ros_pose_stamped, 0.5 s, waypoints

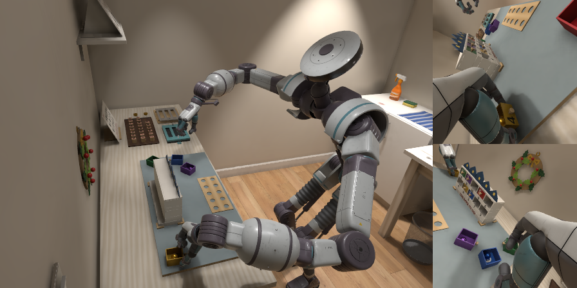R 659 -330 152, 12 7 -99, 85 50 14, 18, tips 24 32 133, 25 85 135, 9 55 92. L 826 314 41, 42 -2 -91, 5 100 0, 33, tips 21 -21 153, 21 -94 155, 9 -54 93. Base. Camera 972 1013 909, -29 -81 -51, -95 31 5
right_pose: {position: {x: 0.6592, y: -0.3300, z: 0.1524}, orientation: {x: 0.495, y: 0.866, z: 0.062, w: 0.036}}
right_gripper: {position: 0.0178}
right_thumb: {thumb_x: 0.0239, thumb_y: 0.0316, thumb_z: 0.1335}
right_index: {index_x: 0.0253, index_y: 0.0849, index_z: 0.1354}
right_middle: {middle_x: 0.0087, middle_y: 0.0547, middle_z: 0.0924}
left_pose: {position: {x: 0.8263, y: 0.3142, z: 0.0410}, orientation: {x: 0.026, y: 0.976, z: -0.003, w: 0.217}}
left_gripper: {position: 0.0325}
left_thumb: {thumb_x: 0.0214, thumb_y: -0.0212, thumb_z: 0.1530}
left_index: {index_x: 0.0214, index_y: -0.0940, index_z: 0.1546}
left_middle: {middle_x: 0.0087, middle_y: -0.0543, middle_z: 0.0925}
base: {forward: 0.0000, left: 0.0000, turn_left: 0.000}

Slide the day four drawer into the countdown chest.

right_pose: {position: {x: 0.6592, y: -0.3301, z: 0.1522}, orientation: {x: 0.495, y: 0.866, z: 0.062, w: 0.036}}
right_gripper: {position: 0.0177}
right_thumb: {thumb_x: 0.0239, thumb_y: 0.0318, thumb_z: 0.1334}
right_index: {index_x: 0.0259, index_y: 0.0846, index_z: 0.1347}
right_middle: {middle_x: 0.0087, middle_y: 0.0547, middle_z: 0.0925}
left_pose: {position: {x: 0.8256, y: 0.3137, z: 0.0397}, orientation: {x: 0.027, y: 0.976, z: -0.004, w: 0.217}}
left_gripper: {position: 0.0130}
left_thumb: {thumb_x: 0.0217, thumb_y: -0.0317, thumb_z: 0.1517}
left_index: {index_x: 0.0226, index_y: -0.0826, index_z: 0.1532}
left_middle: {middle_x: 0.0087, middle_y: -0.0542, middle_z: 0.0900}
base: {forward: -0.0001, left: 0.0000, turn_left: 0.000}
